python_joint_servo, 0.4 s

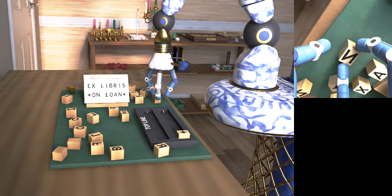R joints 22 20 2 136 -1 24 -28, 355 -106 41, 0 0 -100, 99 17 0, 40, tips 0 -28 146, 25 14 146, -24 14 147. Torso joints 469. Base. Camera 624 927 377, -20 -93 -32, -98 20 5
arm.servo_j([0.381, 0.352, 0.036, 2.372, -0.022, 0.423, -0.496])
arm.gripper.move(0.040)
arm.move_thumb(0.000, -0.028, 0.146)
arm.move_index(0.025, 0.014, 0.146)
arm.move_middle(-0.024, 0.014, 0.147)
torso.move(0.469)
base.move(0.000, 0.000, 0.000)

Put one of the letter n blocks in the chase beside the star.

arm.servo_j([0.381, 0.358, 0.035, 2.374, -0.023, 0.412, -0.496])
arm.gripper.move(0.027)
arm.move_thumb(0.000, -0.022, 0.146)
arm.move_index(0.018, 0.011, 0.146)
arm.move_middle(-0.016, 0.009, 0.146)
